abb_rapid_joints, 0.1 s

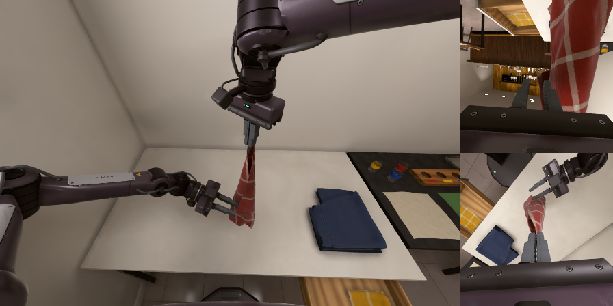R joints 153 12 -127 101 -58 56 -144, 445 -49 1372, 0 0 -100, 67 74 0, 2. L joints 76 45 -115 97 -10 44 48, 397 -11 1099, -28 -91 -31, 96 -29 0, 23. Torso joints 934. Base. Head 0 46. Camera 137 1 1646, 69 0 -72, 0 -100 0
T_ROB_R: MoveAbsJ [152.5,11.8,-127.4,100.7,-58.4,55.7,-143.8], vmax, fine, tool0;
T_ROB_R: g_MoveTo 1.9;
T_ROB_L: MoveAbsJ [76.2,44.6,-114.8,97.1,-9.6,44.0,48.1], vmax, fine, tool0;
T_ROB_L: g_MoveTo 23.0;
Set_torso [933.8];
Set_base [0.0,0.0,0.0];
Set_head [0.1,45.8];

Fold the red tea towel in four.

T_ROB_R: g_MoveTo 3.6;
T_ROB_L: MoveAbsJ [74.8,42.8,-114.1,96.7,-9.2,42.2,48.3], vmax, fine, tool0;
Set_base [-0.2,-0.1,0.0];
Set_head [0.1,45.9];
